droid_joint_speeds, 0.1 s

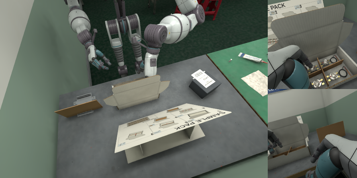R joints -46 15 5 136 29 -16 39, 297 -204 875, 49 60 -63, 85 -49 18, 15, tips 22 34 154, 23 82 155, 9 55 92. L joints 33 32 -50 122 28 -82 67, 501 -23 908, -20 -33 -92, -98 4 20, 57, tips 21 -9 156, 24 -108 158, 7 -66 131. Torso joints 566. Base. Camera 888 -137 1489, -50 8 -86, 28 96 -8

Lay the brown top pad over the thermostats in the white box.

[0.00, 0.00, 0.00, 0.00, 0.00, 0.00, 0.00, 0.88, 0.000, 0.000, 0.000, 0.000, 0.000, 0.000, 0.000, 0.000, 0.000, 0.00, 0.00, 0.00, 0.00, 0.00, 0.00, 0.00, 0.00, 0.000, 0.000, 0.000, 0.040, -0.019, 0.001, -0.001, -0.026, 0.006, 0.000, 0.000, 0.000, 0.00]
